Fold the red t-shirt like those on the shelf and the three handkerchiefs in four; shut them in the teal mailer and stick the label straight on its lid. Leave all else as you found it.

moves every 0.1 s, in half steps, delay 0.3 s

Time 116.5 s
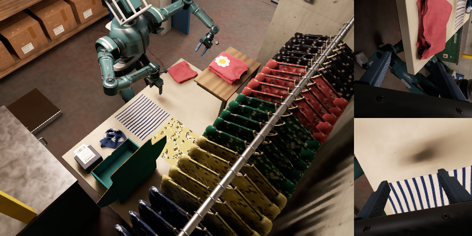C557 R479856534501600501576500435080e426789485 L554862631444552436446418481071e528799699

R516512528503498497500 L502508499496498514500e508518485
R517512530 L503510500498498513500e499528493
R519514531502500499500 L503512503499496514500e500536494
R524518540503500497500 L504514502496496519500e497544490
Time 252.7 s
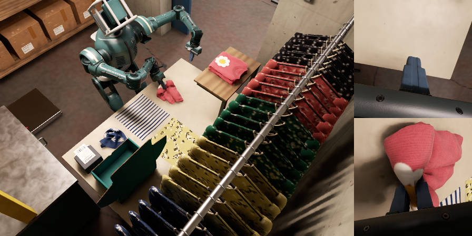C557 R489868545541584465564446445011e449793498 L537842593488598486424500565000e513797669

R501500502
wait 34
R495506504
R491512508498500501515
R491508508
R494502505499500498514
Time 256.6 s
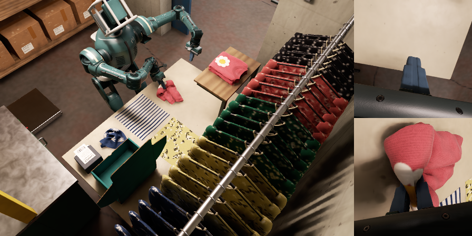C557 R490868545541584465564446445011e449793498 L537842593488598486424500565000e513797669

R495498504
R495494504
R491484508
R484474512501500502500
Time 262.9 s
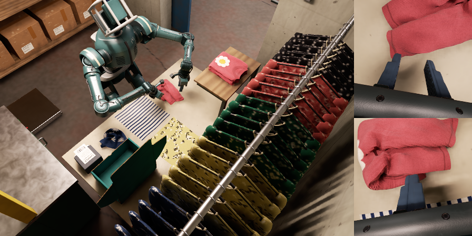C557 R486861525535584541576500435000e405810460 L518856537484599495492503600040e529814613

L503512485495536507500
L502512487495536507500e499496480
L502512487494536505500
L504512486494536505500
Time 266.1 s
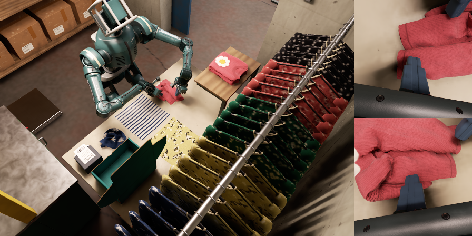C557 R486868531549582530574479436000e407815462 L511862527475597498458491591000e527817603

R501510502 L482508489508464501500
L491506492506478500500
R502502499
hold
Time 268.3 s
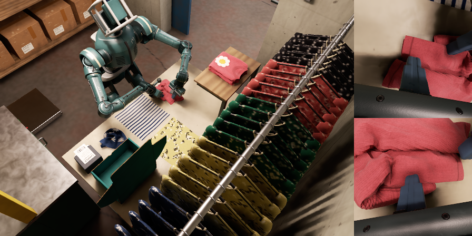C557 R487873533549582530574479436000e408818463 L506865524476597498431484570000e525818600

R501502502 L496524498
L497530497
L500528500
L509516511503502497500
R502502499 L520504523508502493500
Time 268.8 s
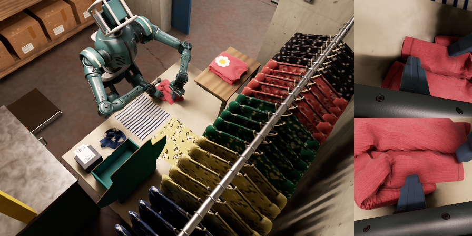C557 R488873533549582530574479436000e409818464 L506868523476597498431484570000e525820600

L523500527511502491500
R501502502 L525500529511502491500
L525500526511502491500
L526500527511502491500
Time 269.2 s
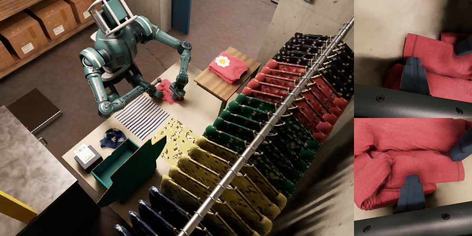C557 R488874533549582530574479436000e409818464 L509871527479598502431484570000e525820601

R500502500 L526500527508502493500e507486515
R501502502 L526500530503502495500
L528502529499500496500
L528504529497500497500
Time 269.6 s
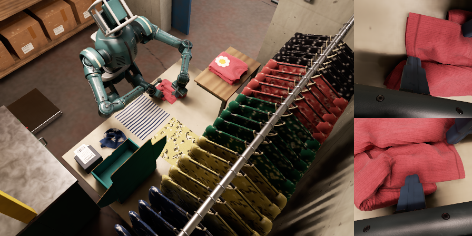C557 R488874533549582530574479436000e409818464 L514871533486598510431483570000e527818603

R502502499 L528502529497500497500
L528502529497500497500
R501502502 L528502529497500497500
L528502529497500497500
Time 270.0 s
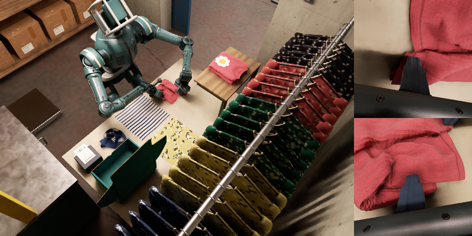C557 R488874533549582530574479436000e409818464 L520871539489599509431486571000e528817610

R500502500 L528502529497500497500
R500502500 L528500529497500497500
R501504502 L527488532495500497500
L527476535492500499500
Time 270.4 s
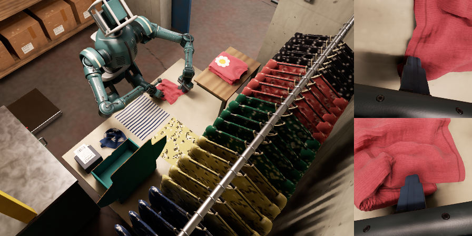C557 R488874533549582530574479436000e409819464 L526872545491599507430489571000e529816618

R500502500 L527466535487500500500
L529460536486500502500
L529456536487500503500
L528456539487500503500
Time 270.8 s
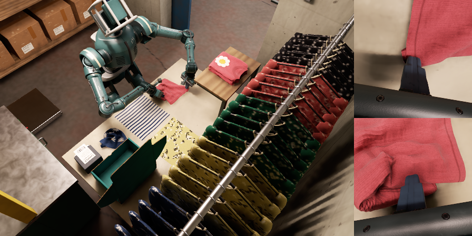C557 R488874533549582530574479436000e409819464 L533868553492600502430493571000e529813629

R501504502 L529460549487498503500
L529466562488498505500
L530472569491500508500
L530476569492500507500e479472558
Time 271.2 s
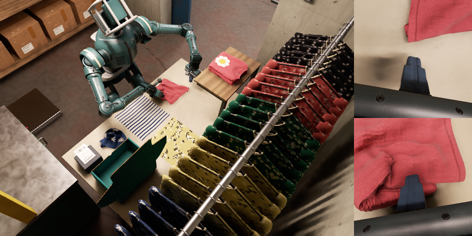C557 R488874533549582530574479436000e409819464 L539859561491599491430500571000e527809642

L519486544495500504500
hold
L500502500
hold
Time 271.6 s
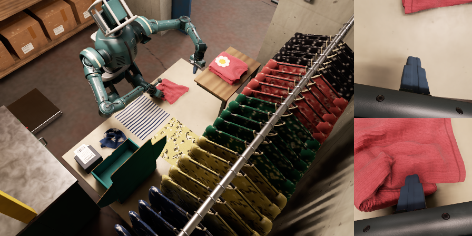C557 R488874533549582530574479436000e409819464 L546852576487598484429502571000e522804654

R499500498 L494500500500500500540
R495488494501500502500 L461500494501496502540
R489476491503498503500 L427500489500494503540
R487466488503498503500 L410500488500492503540
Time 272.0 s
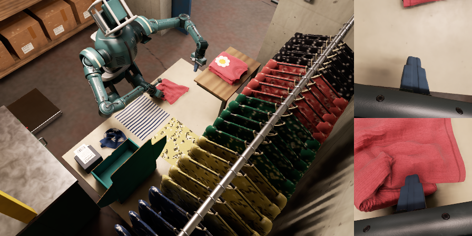C557 R488874533549582530574479436000e409819464 L545852576486598484430502571000e522804654

R488466486503500503500 L410500488500492503534
R495472485502500506500 L412502484498492504500
R505480485506500510500 L414504479498494504500
R521490479509500516500 L414508471
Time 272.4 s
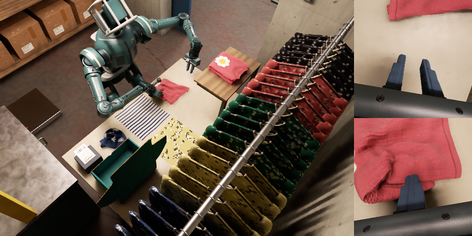C557 R486869531547582532575481437000e406814461 L530852574486598483426501567035e521804657

R534498476511500519500 L416510464
R542502475513500521500 L419510464498500501500
R542502475513500521500 L419510464
R542500475513498521500 L419510464498500501500e519520442
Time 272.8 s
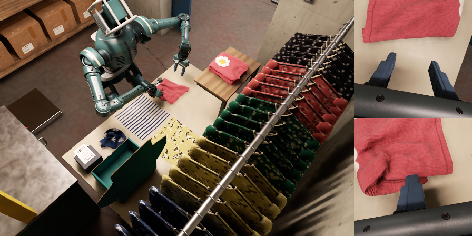C557 R489865527539585536576492436000e409811462 L511854569485597482424500565055e523807652

R539504477511500519500 L425512465e519520442
R528514492508500512500 L450518472498500501500
R517526507 L474524482
R512532511 L487528488
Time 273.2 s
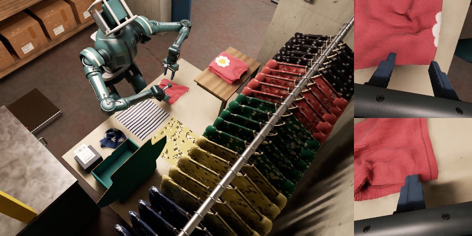C557 R498865521526586545576510436000e417812466 L493856561484597481424500565055e527812640

R511532509 L490526488
R507520505 L493516492
hold
R500500500
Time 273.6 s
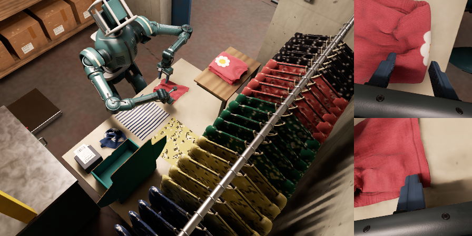C557 R502871522523586546576514436000e421815469 L487861557484597481424500565055e527816635

Re502492499
hold
hold
hold
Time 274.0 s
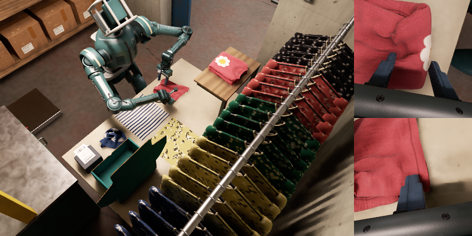C557 R502873522523586546576514436000e421815469 L486863556484597481424500565055e527816635

R501500502500502500500
hold
R501502504
R501504504
R500506503
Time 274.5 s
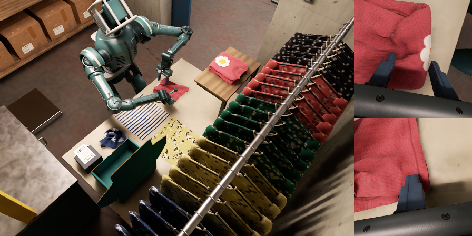C557 R503873523523586546575514436000e421815469 L486863556484597481424500565055e527816635

R501506502
R503506503
hold
R500504503
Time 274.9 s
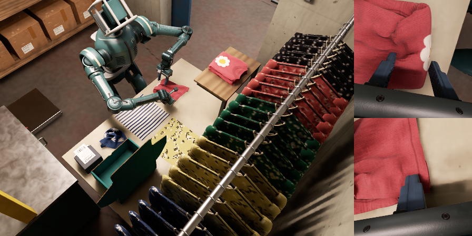C557 R503874523523586546575514436000e421815470 L486863556484597481424500565055e527816635

R500506503
R501506504
R503508503
hold
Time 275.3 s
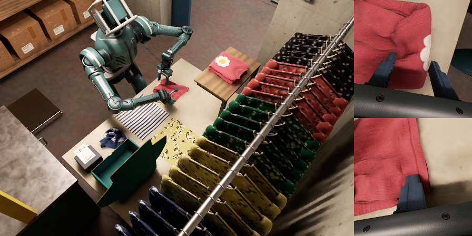C557 R503874524523586546575514436000e422816470 L486863556484597481424500565055e527816635

R500506500
hold
hold
hold
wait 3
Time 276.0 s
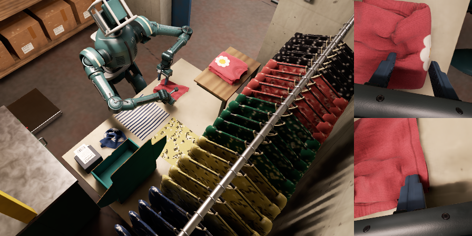C557 R503875524524586546575514436000e422816471 L486862556484597481424500565055e527816635

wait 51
L497514497
L496528495500500503500
L495532494
L498530494
L497518497
hold
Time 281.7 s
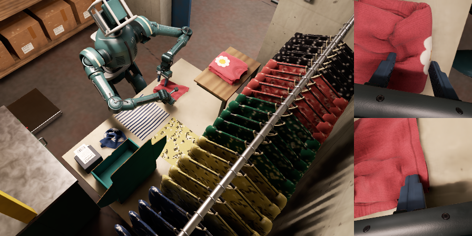C557 R503875524524586546575514436000e422816471 L485867555482596480424499565055e526818635

hold
L502500499500500500490
L503500500500500500490
hold
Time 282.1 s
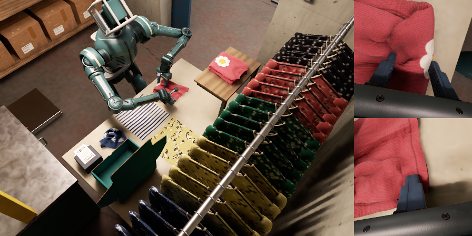C557 R503875524524586546575514436000e422816471 L485869555482596480424499565055e526819634

hold
L500502500500500500493
hold
hold
hold
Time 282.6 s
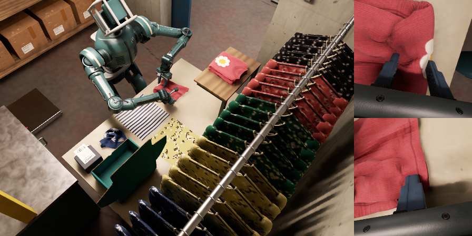C557 R503875524524586546575514436000e422816471 L485869555483596480424499565045e526819634

L500500500500500500492
hold
hold
hold
